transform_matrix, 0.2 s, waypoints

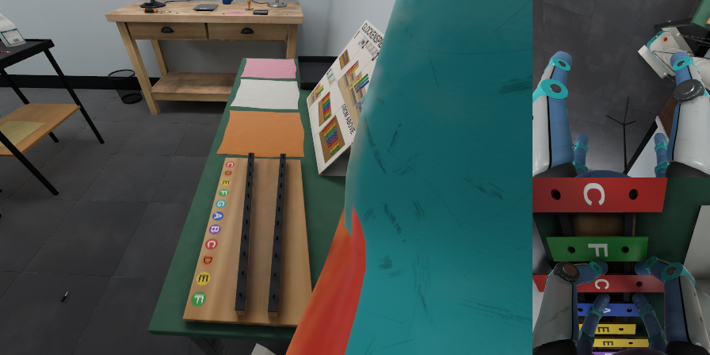R 12 -702 24, 0 -1 -100, 95 -31 0, 44, tips 0 -29 123, 29 0 123, 0 29 123, -29 0 123. L 485 271 509, 0 -1 -100, 0 -100 1, 126, tips 0 73 123, 73 0 123, 0 -73 123, -73 0 123. Base. Head -60 45. Camera 116 -70 424, 35 -61 -71, -87 -50 0
right matrix: 0.307 0.952 -0.001 0.012 0.952 -0.307 -0.011 -0.702 -0.011 0.002 -1.000 0.024; gripper: 0.044; thumb: 0.000 -0.029 0.123; index: 0.029 0.000 0.123; middle: 0.000 0.029 0.123; ring: -0.029 0.000 0.123
left matrix: 1.000 0.001 -0.005 0.485 0.001 -1.000 -0.007 0.271 -0.005 0.007 -1.000 0.509; gripper: 0.126; thumb: 0.000 0.073 0.123; index: 0.073 0.000 0.123; middle: 0.000 -0.073 0.123; ring: -0.073 0.000 0.123
base: 0.000 0.000 0.000
head: -1.047 0.784

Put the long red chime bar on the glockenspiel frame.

right matrix: 0.306 0.952 -0.001 0.013 0.952 -0.306 -0.011 -0.703 -0.011 0.002 -1.000 0.022; gripper: 0.045
head: -1.047 0.783
